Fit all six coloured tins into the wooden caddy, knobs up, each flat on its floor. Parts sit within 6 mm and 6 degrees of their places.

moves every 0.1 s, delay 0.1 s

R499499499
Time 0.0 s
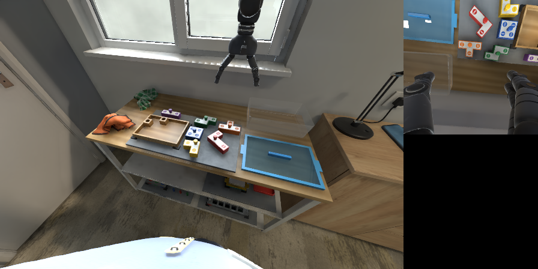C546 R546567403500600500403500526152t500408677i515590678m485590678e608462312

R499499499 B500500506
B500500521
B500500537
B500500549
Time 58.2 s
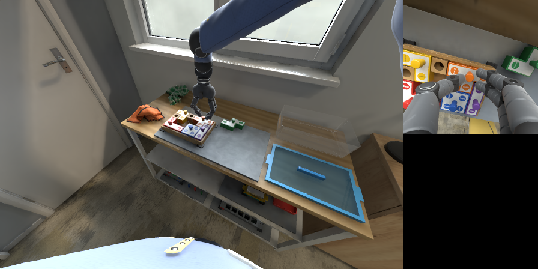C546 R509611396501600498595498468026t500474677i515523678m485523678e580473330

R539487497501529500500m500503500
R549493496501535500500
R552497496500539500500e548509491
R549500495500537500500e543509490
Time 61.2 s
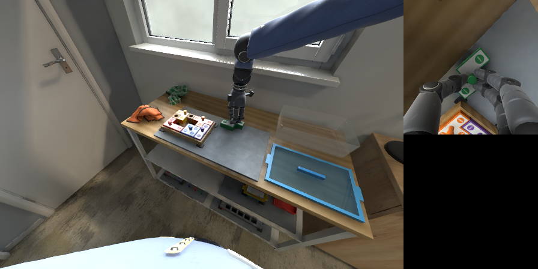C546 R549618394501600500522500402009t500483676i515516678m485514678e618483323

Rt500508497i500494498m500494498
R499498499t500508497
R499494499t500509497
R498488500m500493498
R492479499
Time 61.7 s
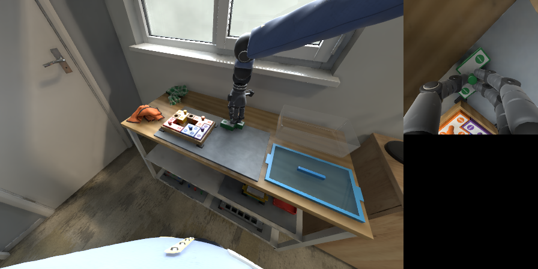C546 R549617393501600500522500402009t500484676i515516678m485514678e618483323

R483472499500499500500m500492497
R470468499t500510496i500492497
R459468499499499500500t500511495m500491496
R450469499e463486507
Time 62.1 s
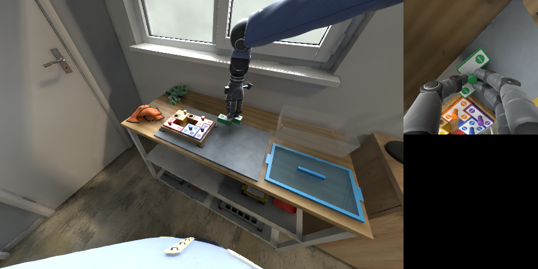C546 R541606394500600500522500403008t500484676i515516678m485514678e614477322

R445471499499499499500e457486507
R442475498500498500500i500491497e456491509
R442483498e458496511
R442490499500499500500
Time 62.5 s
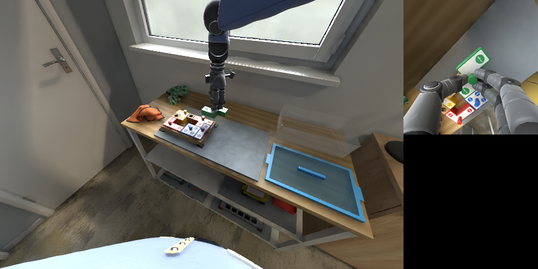C546 R518594393501600499524499403008t500485676i515516678m485514678e596471324

R443498498499498500500
R448507498
R456514499
R466522499
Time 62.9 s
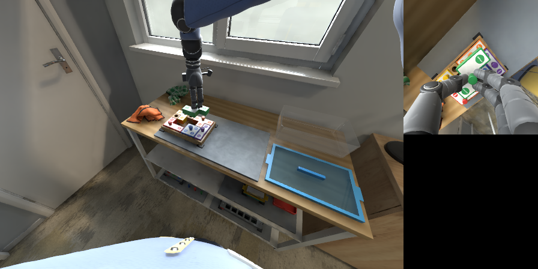C546 R494593393501600498526498404008t500485676i515515678m485514678e577472330

R475526499501499501500
R483523499e487515510
R490515499
R496508498500500500500
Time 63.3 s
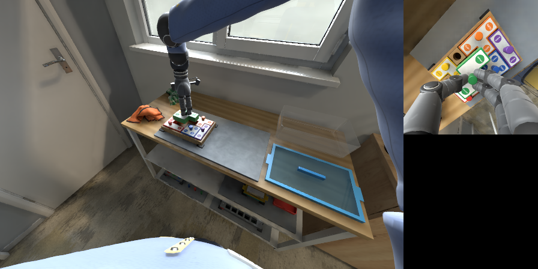C546 R482604393501600498527498404008t500485676i515515678m485514678e568479335

R499503499
hold
R500499499
hold
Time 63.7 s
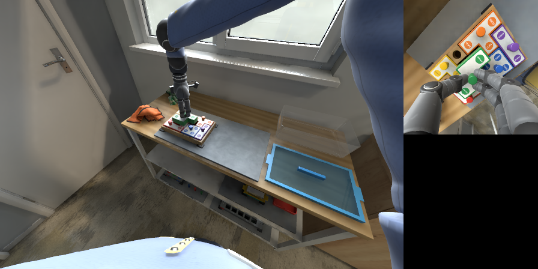C546 R481607393501600498527498404008t500485676i515515678m485514678e567481336

R499499499
hold
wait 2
R500500500500499500500
R501501500
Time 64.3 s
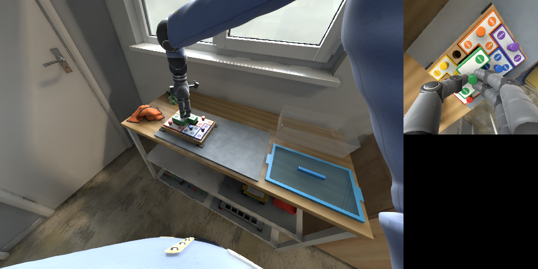C546 R481607393501600498527498404008t500485676i515515678m485514678e567481336

R501503500499499500500
R500504500
R499504499
R499503499
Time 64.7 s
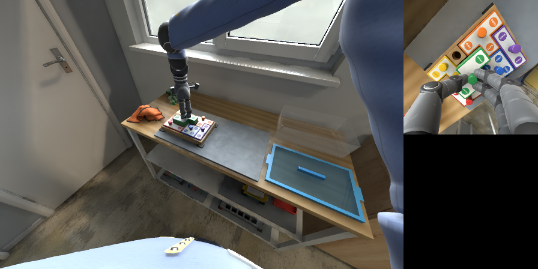C546 R482609394501600497529497404008t500485676i515515678m485514678e567482337

R499503499
R499504499
R500504499
R500504499
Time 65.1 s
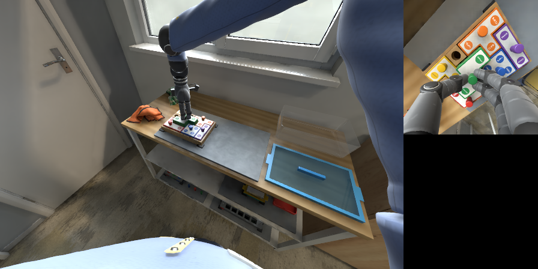C546 R482611394501600497529497404008t500485676i515515678m485514678e567483338

R499505500
R499505500
R499504499
R499504499
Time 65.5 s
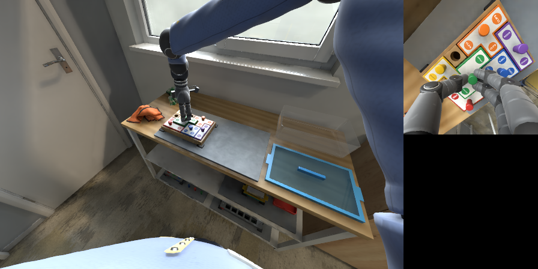C546 R482613394501600497529497404008t500485676i515515678m485514678e567485339

R500504499
R500504500
R499504500
R499504499
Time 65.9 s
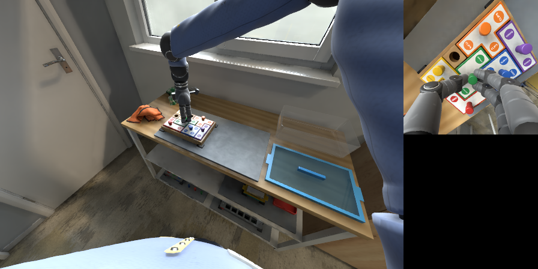C546 R482616394501600497529497404008t500485676i515515678m485514678e567486339

R499499499
hold
R499499499
hold
